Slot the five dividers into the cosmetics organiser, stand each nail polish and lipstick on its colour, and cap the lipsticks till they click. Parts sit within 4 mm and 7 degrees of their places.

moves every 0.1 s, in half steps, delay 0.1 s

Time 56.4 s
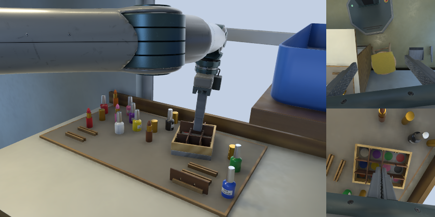C521 R528593438496600501524500597002e495517360 L344529439500600500407500538128e275475487

hold
hold
hold
hold
R498508499
R498516499498500499500
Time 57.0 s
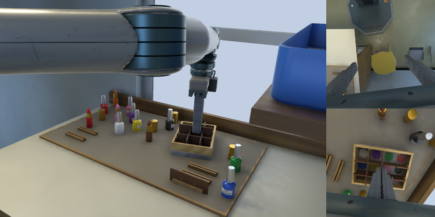C521 R527595438500600500524500597002e495518359 L344529439500600500407500538128e275475487

R498520499
R498516499
hold
hold
hold
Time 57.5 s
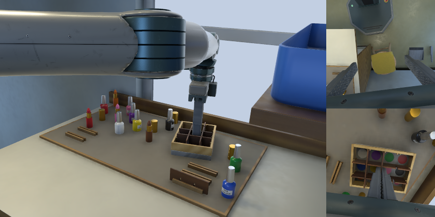C521 R528598438500600500524500597002e495519360 L344529439500600500407500538128e275475487

R496500498500500500510
hold
hold
hold
R498484499
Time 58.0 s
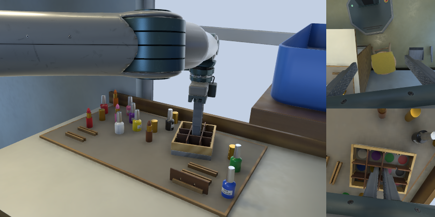C521 R527598438500600500524500597012e495519360 L344530439500600500407500538128e275475487

R498462499
R496440489501502498500
R491426472501504498500
R486434443500510500512
R480460412500518500500
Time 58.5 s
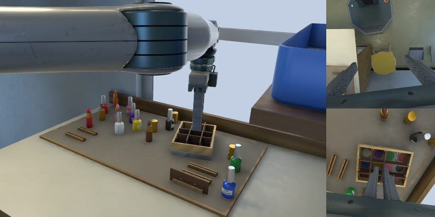C521 R526587434501600500527500596014e496515354 L344529439500600500407500538128e275475487

R475488390499522502500
R473506380499522502500
R472514378499522502500
R472520378499522502500
R471524379499522502500
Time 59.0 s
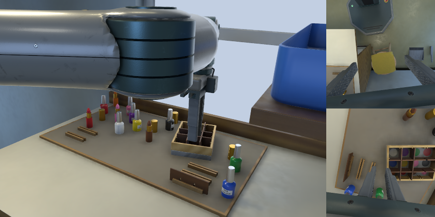C521 R522588409501600500542500591024e495518327 L344529439500600500407500538128e275475487

R472526382499522502500
R475528394499520502500
R481528417
R485522445500506500500e484512453
R491512472
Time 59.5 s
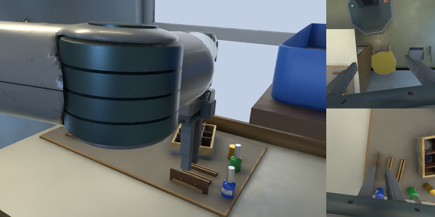C521 R517594388500600500553500585024e490520307 L344529439500600500407500538128e274475487

hold
hold
hold
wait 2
R498514499
R498530499
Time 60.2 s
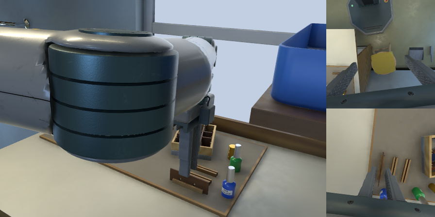C521 R517596387500600500553500585024e490521306 L344529439500600500407500538128e274475486

R499536497
R498530499
R498518499
R498506499502500501476
hold
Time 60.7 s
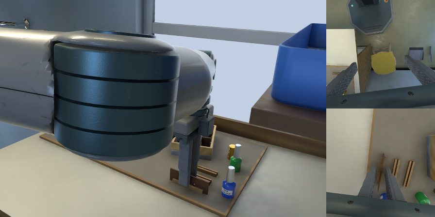C521 R517602387500600500553500585013e490522307 L344529439500600500407500538128e274475486

hold
hold
R496496498
R496482498500502500500
R498466504500510500500
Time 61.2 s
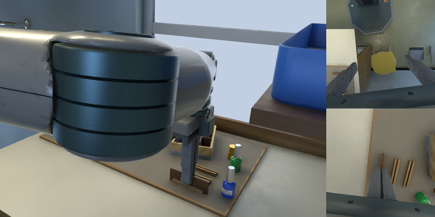C521 R517601387500600500553500585002e490522307 L344530439500600500407500538128e274475486

R504450521500530500500
R507444543500550500500
R509452557498568499500
R510464560498580499500e518488563
R509474557498586499500e517484560 Le504498502
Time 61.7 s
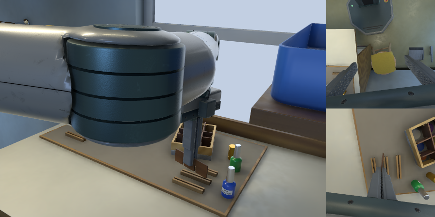C521 R519592395500600500581500558002e492520315 L344529439500600500407500538128e274475486

R508478554501590498500
R510480555501590498500
R510482560501590498500
R512484565501590498500
R513484569501590498500e509486577
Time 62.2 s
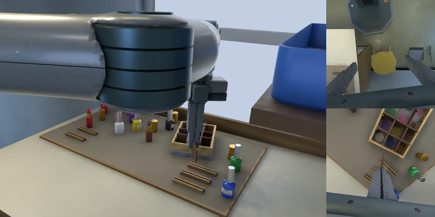C521 R521588408500600500600500494002e495518327 L344529439500600500407500538128e274475487

R513484574501592498500e509482583
R514482576501592498500
R515484575501592498500
R514486570501590498500
R512490565501590498500
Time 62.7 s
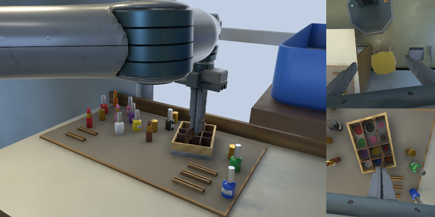C521 R525585425500600500572500431002e496515344 L344529439500600500407500538128e274475486

R511490562501590498500
R509492557501592498500
R508494554501590498500
R510498560500586500500e489492574
R512502567500580500500
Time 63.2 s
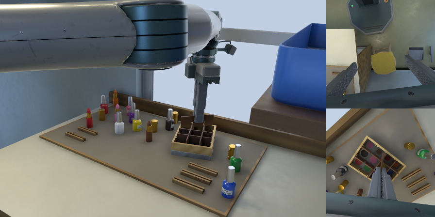C521 R528585438500600500512500401002e495514359 L344529439500600500407500538128e274475486

R510510560501568498500
R506520545501554498500
R503516523501532498500
R500508509
hold
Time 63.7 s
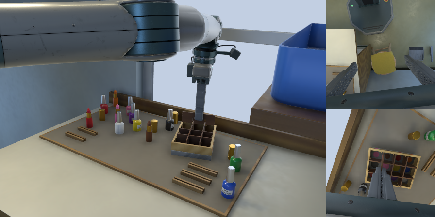C521 R530588447500600500476500403002e493514370 L344530439500600500407500538128e275475486

hold
hold
R497504501499500493500
R497510503497500488500
R497516501497500488500
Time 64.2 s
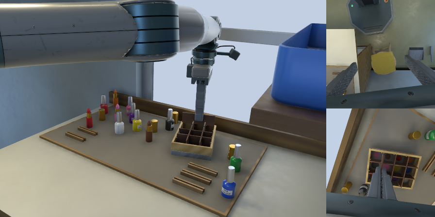C521 R530589447503600499476500403002e493514370 L344529439500600500407500538128e274475486

R497514501
R496512500
R494510499
R494506499501502503500
R496506498502502505500
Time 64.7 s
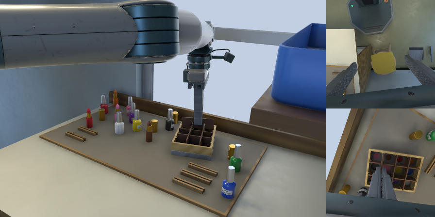C521 R529592447505600498476500403002e493515370 L344529439500600500407500538128e275475486

R498510499503500508500
R500510500504500511500
R500508500
hold
hold
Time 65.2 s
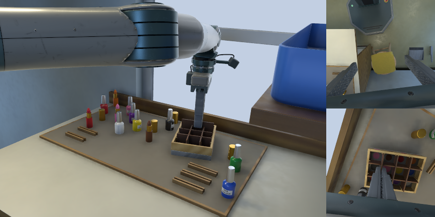C521 R529594447499600500476500403002e493517371 L344529439500600500407500538128e275475486

hold
R498506499
R498516499
R498520499
R498516499
R498508499
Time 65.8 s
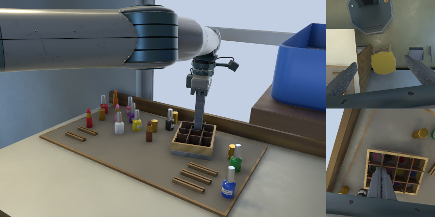C521 R530597447500600500476500403002e493518371 L344529439500600500407500538128e274475486

hold
hold
R498500499500500500510
hold
hold
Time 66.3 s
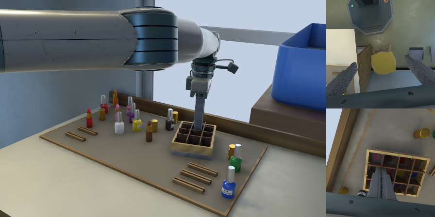C521 R530598447500600500476500403012e493519371 L344529439500600500407500538128e275475486

hold
R496482498
R496460498
R491440505501494498526
R479428512500486496500
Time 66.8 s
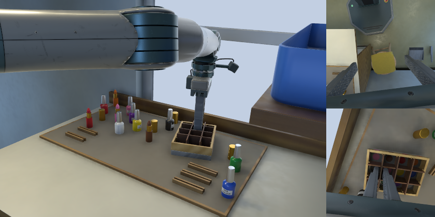C521 R530595447500600500476500403014e493517370 L344529439500600500407500538128e274475486

R467434525499474493500
R455452532499466488500
R446472541499460487500
R437484546499458487500
R436488550501458487500e491484529
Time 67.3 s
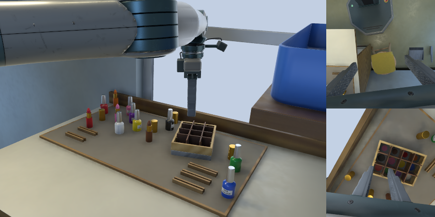C521 R522584454507600501498501400038e492512372 L344529439500600500407500538128e274475486

R439492547500458489500e490488531
R446496541500464489500
R454504534501472492500
R465506524501482494500
R479504512
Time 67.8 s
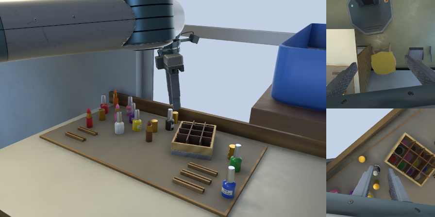C521 R510584464515599504525500403038e491511376 L344529439500600500407500538128e275475486

hold
R496498500
hold
hold
R496518500
R496538500
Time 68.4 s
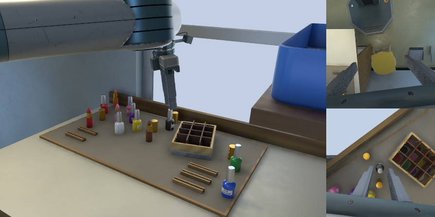C521 R508585465515599504527500404038e491511377 L344529439500600500407500538128e275475486

R496546500
R497536501502500501500
R498520499
hold
hold
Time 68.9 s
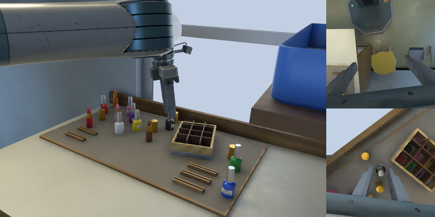C521 R508593465515599504527500404038e491514377 L344529439500600500407500538128e275475486

hold
R496498498500500500462
hold
hold
hold
R498486499
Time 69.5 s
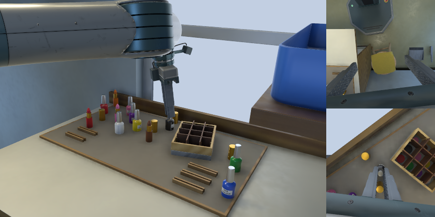C521 R508593465515599505527500404015e491514377 L344529439500600500407500538128e275475486

R499468497
R507444494
R522422486
R544418471
R566428460
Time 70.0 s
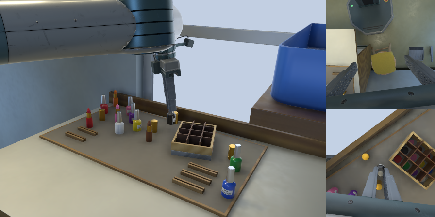C521 R511583464515599505528501404015e491510375 L344529439500600500407500538128e275475486

R582450449e506482476
R590470446
R579492452
R558512465
R531520479
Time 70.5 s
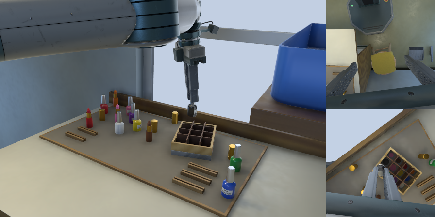C521 R529577453514599505527501404015e493509369 L344529439500600500407500538128e275475486

R513514491
hold
hold
hold
R496512498
R496528498
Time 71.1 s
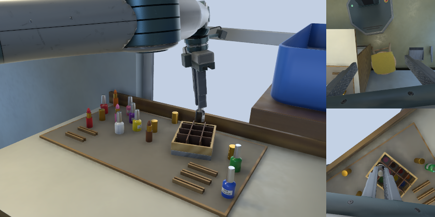C521 R531579452515599505527500404015e493510368 L344529439500600500407500538128e274475486

R496544498501500498500
R496546498
R496540498
R496528498
hold
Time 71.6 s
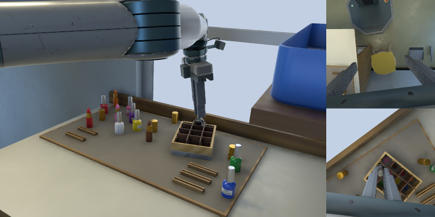C521 R531588452515599505527500404015e493514368 L344529439500600500407500538128e274475486

hold
hold
R498500499500500500510
R498500499500500500508
hold
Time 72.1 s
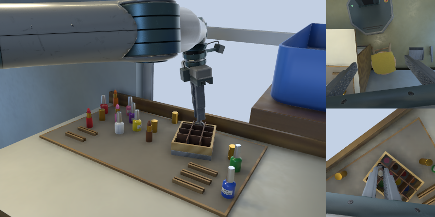C521 R531589452516599505527500404025e494514368 L344529439500600500407500538128e274475486

hold
R496484498
R496464498
R491442500499500502500
R479426502
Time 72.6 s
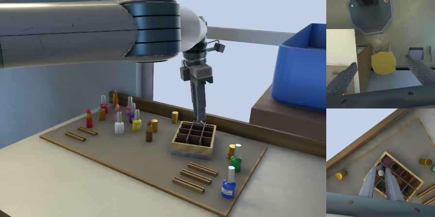C521 R531586452515599505527501404023e493513367 L344529439500600500407500538128e274475486

R453432507498500504515
R417456513497500507500e495478511
R391484519496500509500e494486517
R378504522495500511500e494494524
R376514521497500512500e495502526
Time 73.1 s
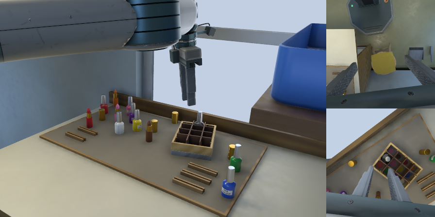C521 R516577455511599503527500404038e493508369 L344529439500600500407500538128e274475486

R376518521497500512500e493502530
R375522520497500512500
R375524520496500514500
R389524518497500512500
R412524515
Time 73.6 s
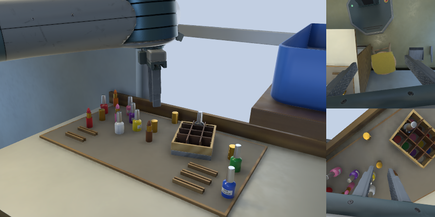C521 R490582459503600501527500404038e491509374 L344529439500600500407500538128e275475486

R443520509
R470510504
hold
hold
hold
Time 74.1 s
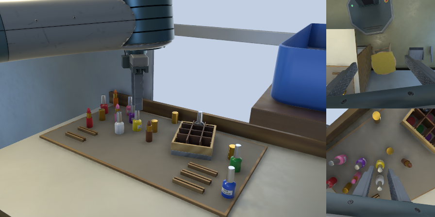C521 R480585461501600500527500404038e491511377 L344529439500600500407500538128e275475486

R496518500
R495538502499500502500
R496546500
R498538499
R498522499
hold
